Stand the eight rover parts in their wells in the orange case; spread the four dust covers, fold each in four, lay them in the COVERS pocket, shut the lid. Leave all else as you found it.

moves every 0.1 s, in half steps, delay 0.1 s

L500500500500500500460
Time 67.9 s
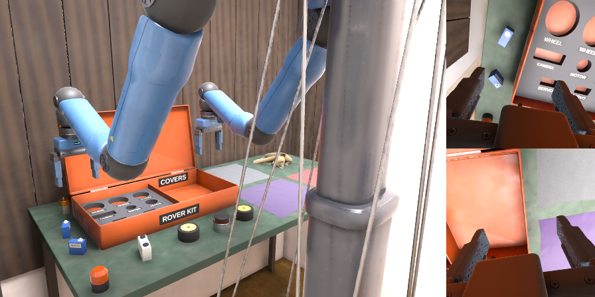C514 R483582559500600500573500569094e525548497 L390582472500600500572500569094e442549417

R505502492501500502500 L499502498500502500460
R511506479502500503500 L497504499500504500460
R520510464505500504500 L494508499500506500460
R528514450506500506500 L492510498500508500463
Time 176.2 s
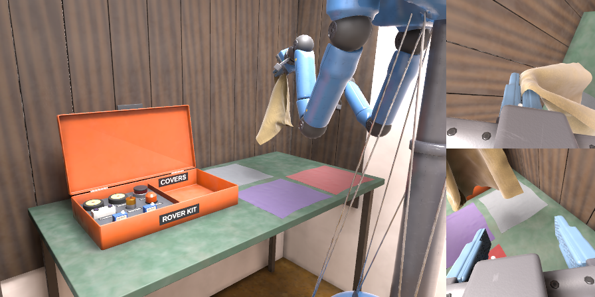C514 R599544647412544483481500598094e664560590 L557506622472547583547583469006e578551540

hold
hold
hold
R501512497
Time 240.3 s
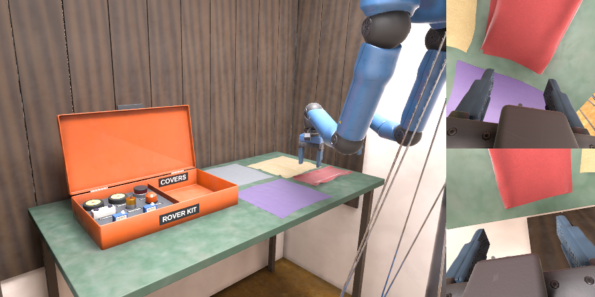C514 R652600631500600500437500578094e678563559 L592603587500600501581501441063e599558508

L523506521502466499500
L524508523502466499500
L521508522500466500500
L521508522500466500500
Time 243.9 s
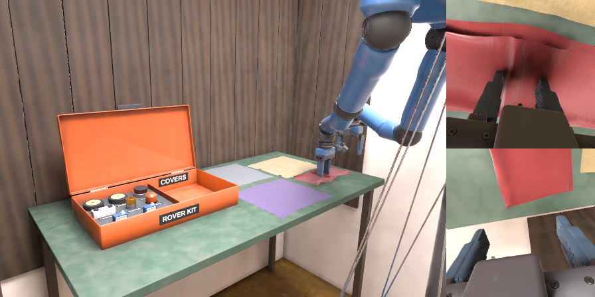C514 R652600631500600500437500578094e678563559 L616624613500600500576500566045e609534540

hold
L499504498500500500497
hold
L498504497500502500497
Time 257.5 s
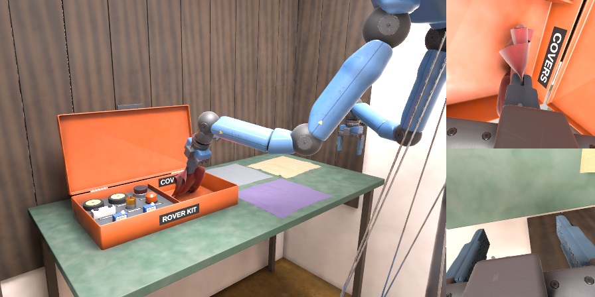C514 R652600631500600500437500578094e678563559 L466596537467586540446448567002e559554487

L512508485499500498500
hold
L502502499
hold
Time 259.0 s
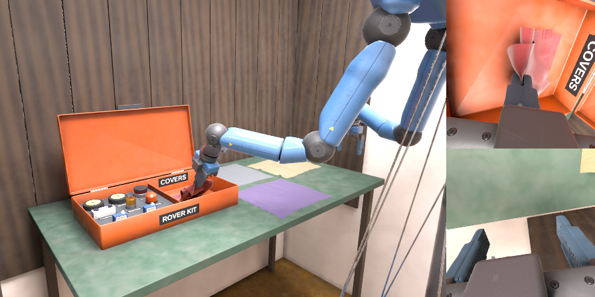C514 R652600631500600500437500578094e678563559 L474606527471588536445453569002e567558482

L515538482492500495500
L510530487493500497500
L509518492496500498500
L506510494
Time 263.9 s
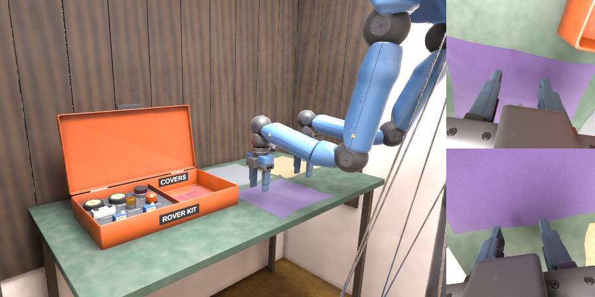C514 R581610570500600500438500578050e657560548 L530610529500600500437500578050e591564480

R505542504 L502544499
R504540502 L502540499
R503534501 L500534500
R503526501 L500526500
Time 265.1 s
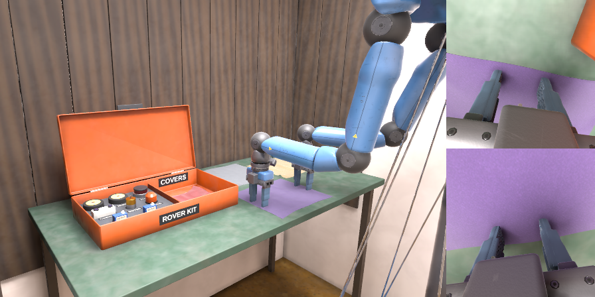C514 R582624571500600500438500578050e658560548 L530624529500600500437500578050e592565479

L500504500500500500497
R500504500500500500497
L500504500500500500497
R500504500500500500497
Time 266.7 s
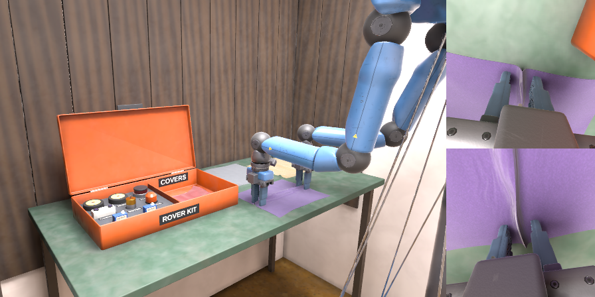C514 R582624571500600500437500578029e658561548 L530624529500600500437500578028e592565479

L500504500499500498497
R500504500500500500497
L500504500500500500497
R500504500500500500497
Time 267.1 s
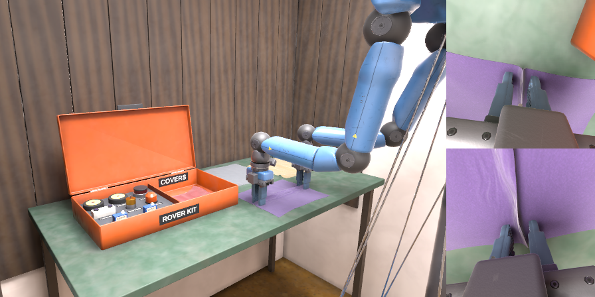C514 R582624571500600500437500578024e658561548 L530624529500600500437500578022e592564479

L501504497500500500497
R500504500499500498497
L500504500499500498497
R500504500500500500497
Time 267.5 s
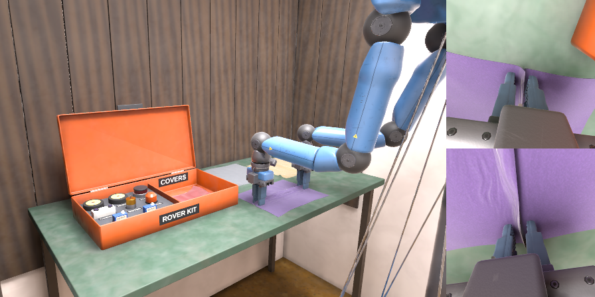C514 R582624571500600500437500578018e657560548 L530624529499600500437500578017e592565479

L500504500500500500497
R502504499500500500497
L502504499502500499497
R500504500500500500497
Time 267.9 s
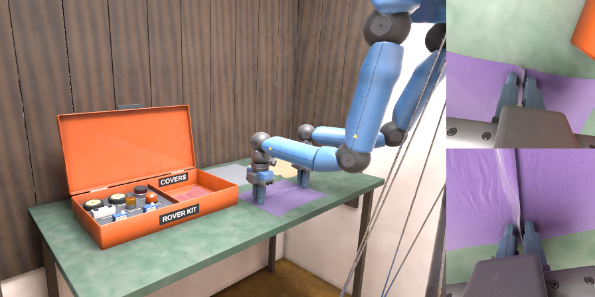C514 R582624571500600500437500578013e658560548 L530624529499600500437500578012e592565479

L499504498499500498497
R500504500500500500497
L500504500500500500497
R500504500500500500497
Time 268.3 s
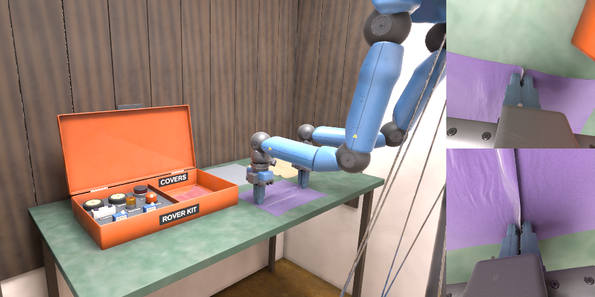C514 R582624571500600500437500578007e658561548 L530624529500600500437500578004e592565479

hold
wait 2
L502504499499500498507
hold
hold
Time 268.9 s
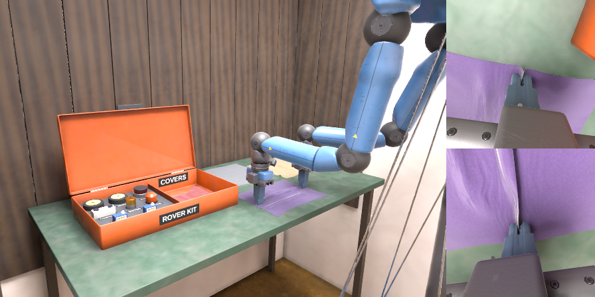C514 R582624571500600500437500578002e658561547 L530624529500600500437500578002e592565479

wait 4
L500504500500500500490
R502502499 L500502500
R502490499 L502490499
R500474500501500502500 L502474499503500501500
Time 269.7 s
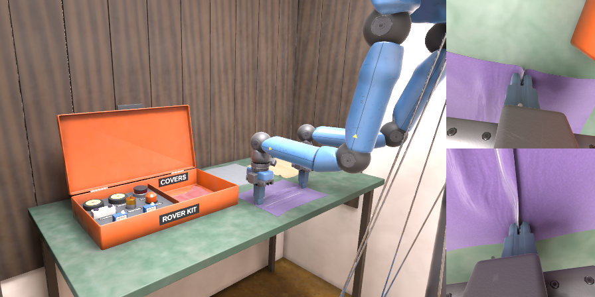C514 R582624571500600500437500578002e658561547 L530624529500600500437500578002e592565479

R500456500502500503500 L500456500504500502500
R502444499504500502500 L500444500505500504500
R501438502508500505500 L500438500508500505500
R499438503510500508500 L498438501510500508500
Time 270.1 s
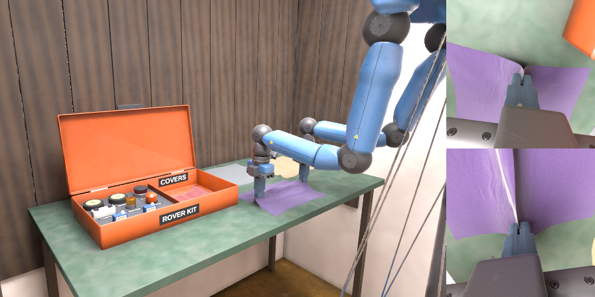C514 R582615571498600502437497578002e659561547 L530615529498600503438497578002e593565478

R496438505513500510500 L495438503515500512500
R495438508518500515500 L494440506518500515500
R492440510519500516500 L491440512521500515500
R486444516519500516500 L487442517519500516500
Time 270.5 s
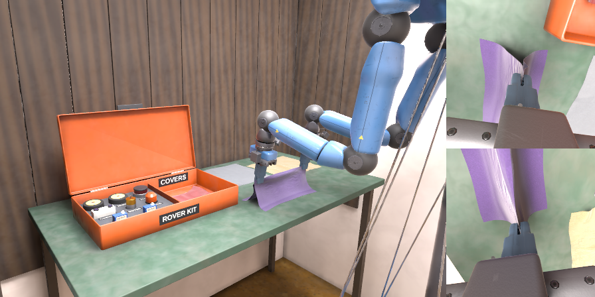C514 R581601573489599513438484577002e662562545 L529601530489598514438483577002e596565475

R476458529515500512500 L477456528515500512500
R469474540508500505500 L468474539
R461488547 L461488547
R459498551 L459498548
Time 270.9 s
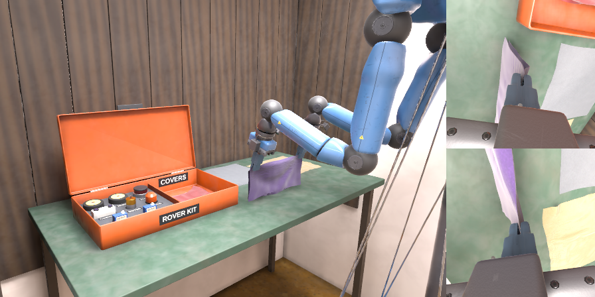C514 R577591578481595523440470574002e660561546 L524591536481595524440470574002e594565477

R461500547 L461502547501500502500
R465498545 L465498545
R470498539 L470496539
R475498532 L473498533
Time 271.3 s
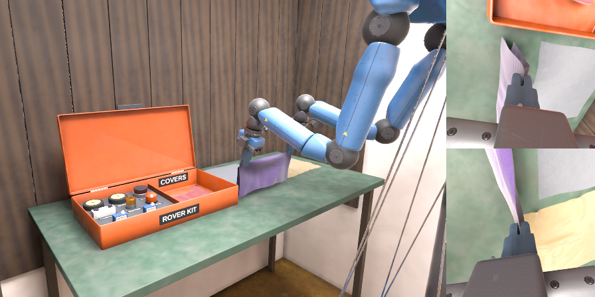C514 R567591589481596523440470574002e651558551 L515591547481595524440469574002e585563485

R480498524 L480500524
R485500518 L487500517
L494500509
hold
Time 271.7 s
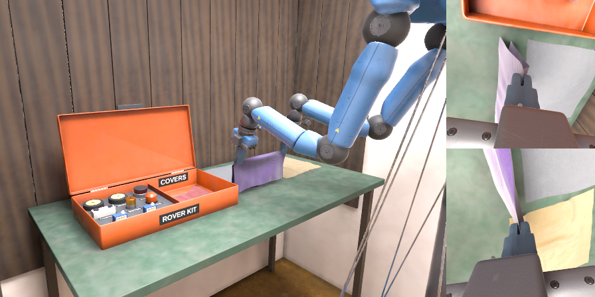C514 R563591595481596523440470574002e646555554 L511591552481595524440469574002e580561489

hold
hold
hold
hold
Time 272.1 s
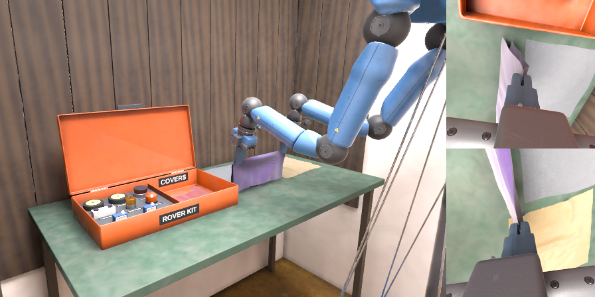C514 R563591595481595523440470574002e646555554 L511591553481595524441469574002e580561490

hold
hold
hold
hold
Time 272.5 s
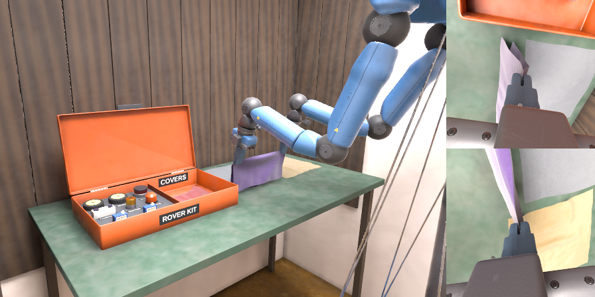C514 R563591595481595523440470574002e646555554 L511591553481595524441469574002e580561490

hold
hold
hold
hold
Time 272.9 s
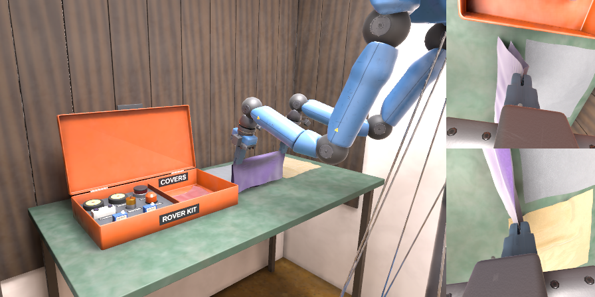C514 R563591595481595523440470574002e646555554 L511591553481595524441469574002e580561490

hold
hold
hold
hold
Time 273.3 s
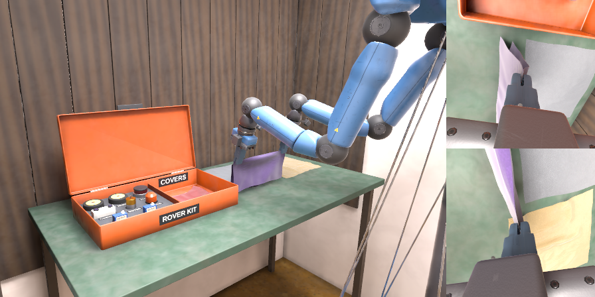C514 R563591595481595523440470574002e646555554 L511591553481595524441469574002e580561490

hold
hold
R506506491 L508506490
R515516482501500502500 L516514481
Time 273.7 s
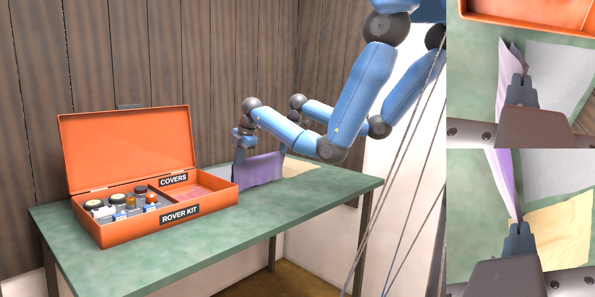C514 R563591595481595523440470574002e646555554 L511591553481595524441469574002e580561490

R522522470 L523520472
R526522465503500501500 L528524466
R529522463503500501500 L530522465
R531520462 L531520462501500502500
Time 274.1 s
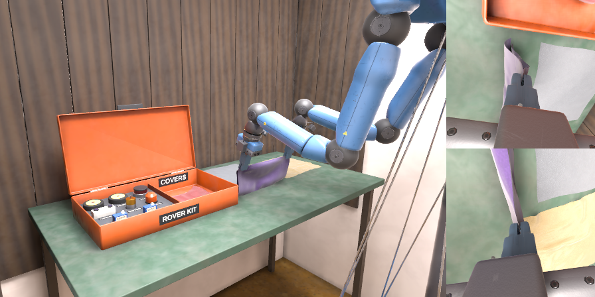C514 R568596589480595524441469574002e652558550 L516596546481595524441469574002e586563484

R531522462501500502500 L531522462
R529524463502500503500 L529526463501500502500
R528528466 L528528466503500501500
R527532467503500501500 L527530467503500501500
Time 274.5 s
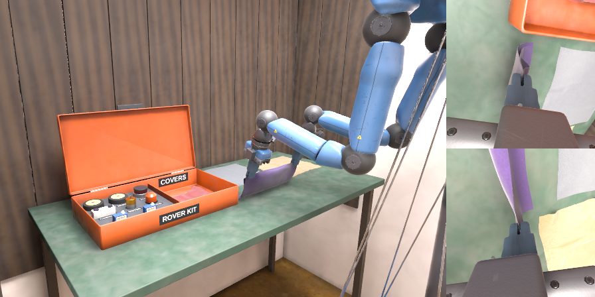C514 R574601580479594526441467574002e661562545 L523601538480595525441468574002e595565477

R524534471 L525534468502500503500
R524536471501500502500 L523538469502500503500
R524538471502500503500 L523538472
R523540472 L523538472503498501500
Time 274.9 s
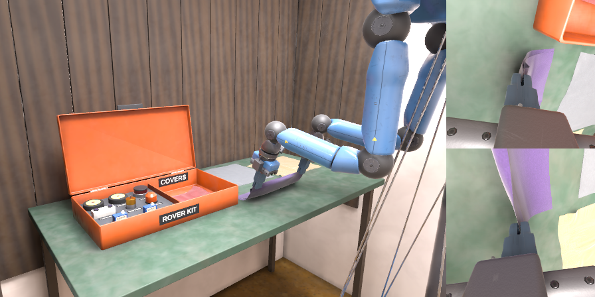C514 R580609574478594527442465573002e670564542 L528609531478594527442465573002e604565469

R521540473503500501500 L523540472504500502500
R521538473504500502500 L522540475
R522534475 L520532476501500502500
R520526476 L519522477
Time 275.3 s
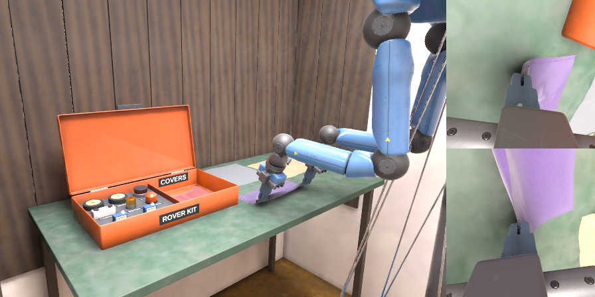C514 R585618567476593530442462572002e677565540 L533618525477593529442463573002e612565464

R515514482 L516514481
R512508485 L512508485
L506504491
R501500497
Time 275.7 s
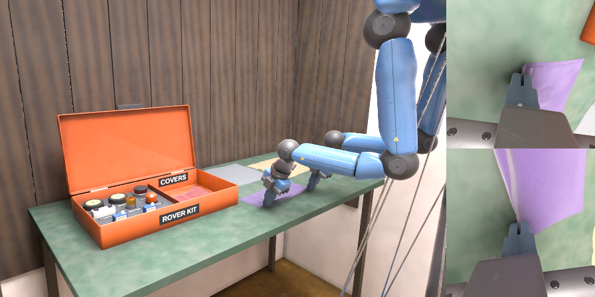C514 R588621564476593530442462572002e681565539 L536621521477593529442463573002e617564462

hold
hold
R500500500500500500526 L500498500500500500526
hold
hold
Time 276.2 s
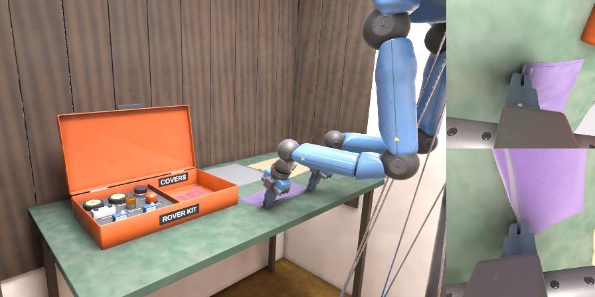C514 R588621564476593529442462572005e681565539 L536621521477593529442463573003e617563461

L500500500
hold
hold
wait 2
R503490498499500498522 L502486496499500498538
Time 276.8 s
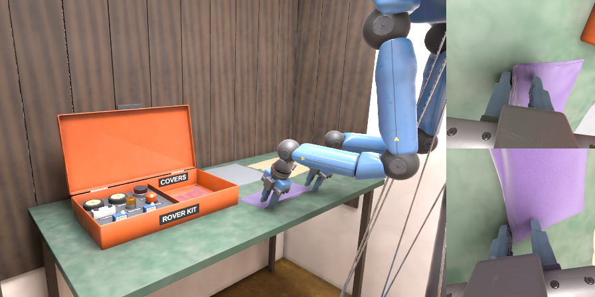C514 R588621564476593530442462572028e681565539 L536621521477593529442463573028e617563461

R506478494496500498500 L506470494496500498500
R506466491493500497500 L510456494491500494500
R510458494491500494500 L514446496489502493500
R518454506490500492500 L512458504487514494500
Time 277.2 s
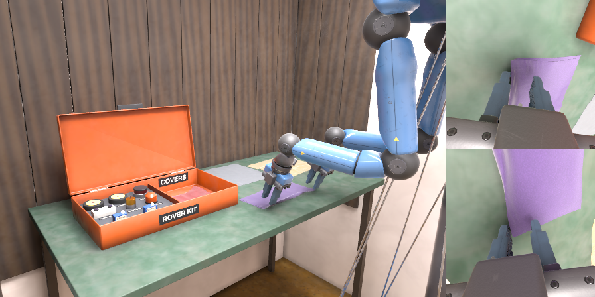C514 R589617562478594527442465573028e681565539 L538615520479594526441467574036e617564462

R525456522489500490500 L507476512486524497500
R529470539489500490500 L506488517485528498500
R530482552490500492500 L506490522485530498500
R533486557490500492500 L507492524487532498500
